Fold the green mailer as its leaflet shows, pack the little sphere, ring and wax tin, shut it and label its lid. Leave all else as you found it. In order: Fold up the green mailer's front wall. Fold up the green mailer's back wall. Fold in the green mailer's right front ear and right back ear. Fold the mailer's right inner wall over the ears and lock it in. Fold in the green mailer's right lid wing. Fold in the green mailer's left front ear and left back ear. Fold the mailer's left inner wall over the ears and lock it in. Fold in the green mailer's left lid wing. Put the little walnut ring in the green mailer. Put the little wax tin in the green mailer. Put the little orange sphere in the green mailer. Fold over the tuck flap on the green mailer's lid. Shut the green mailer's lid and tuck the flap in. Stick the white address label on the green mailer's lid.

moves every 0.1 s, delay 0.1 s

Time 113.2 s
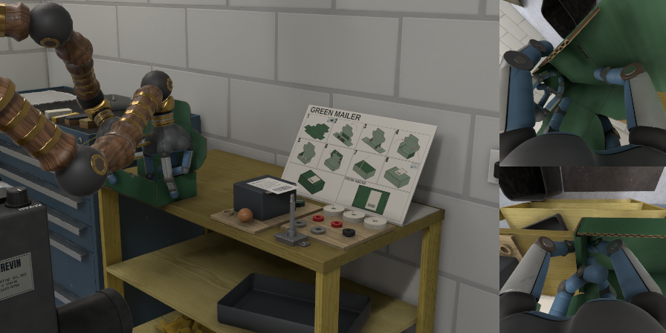C516 R450639674514599496504503600031t500474679i524500680m500525680r527500610e410601581 L420636712557567452449575542074t500543679i592513680m500450679r442484681e377530660

Rt500488500i507500500m500507500
Rt500489501i508500500m500507500
Ri509500501m500508501
Ri509500501m500509501
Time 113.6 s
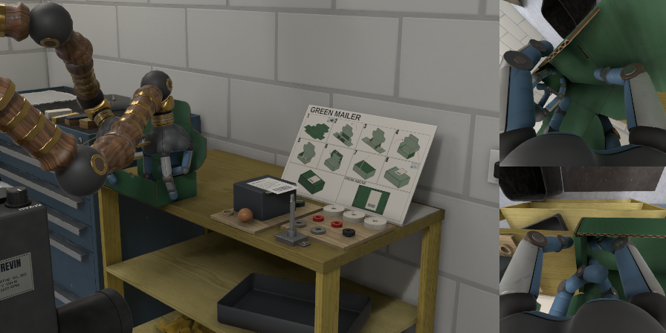C516 R450639674515599496504503600053t500460679i532500680m500533680r527500610e410601581 L420636712557567452449575542074t500543679i592513680m500450679r442484681e377530660

Rm500507501
hold
Ri505499501
Ri507499502
R499507498501500501500t500504500i492499498m500491498r471500552
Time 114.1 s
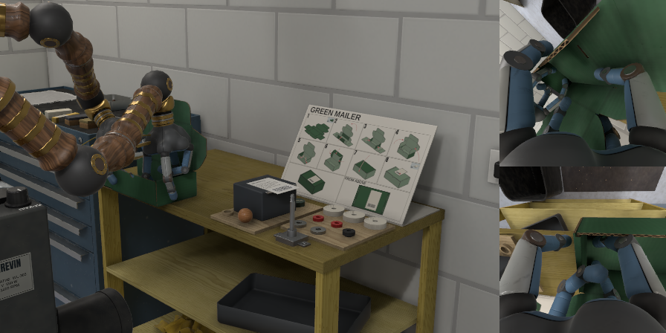C516 R450639674514599496504503600063t500458679i539501681m500541681r527500610e410601581 L420636712557567452449575542074t500543679i592513680m500450679r442484681e377530660

R500501498503499502500t500509500i485499498m500486498r449500569
R502494497505498504500t500512500i489500497m500484498
R504492495508498506500t500512500i493500499m500493499
R505486494511499508500t500505498m500497499r463496528
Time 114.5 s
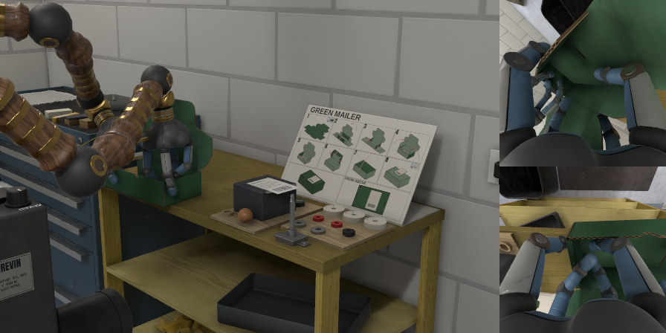C516 R449636675512599502501498600046t500461682i528500679m500527679r515505654e410601581 L420636711558566452449575542074t500543679i592510681m500450679r441482681e377530660

R506477490515499511500t500518491i481500491m500484491r481494516
R507472486518498513500t500528484i468500480m500469481r504493499
R511470481520497513500t500531481i463500473m500464474r521494483
R518466476521497513500i473500479m499466475
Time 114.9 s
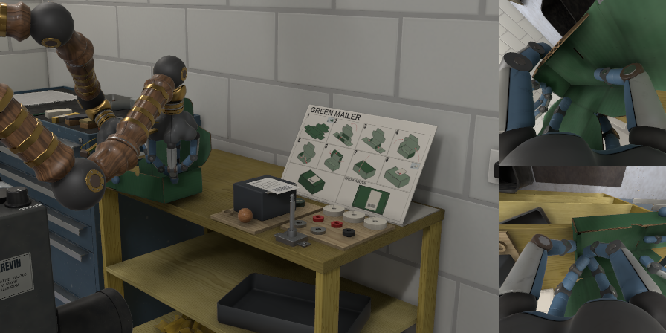C516 R450626672497597525499475597027t500473676i512499672m502520675r500506668e410606573 L421635711558566452449575542073t500542678i592508681m500450679r442481681e377530660

R530465469521497513500t500524486i473502480m497465474r519494483 Lt500503501i500496500
R539466468521497513500t500513493i470501477m497470477r517498485 L496505502t500506501i501493500
R536471482517497514500t500510495m497472479r511500489 Lt500505501i500489501
R530475500512499516500i470501478 Lt500507501i498489501
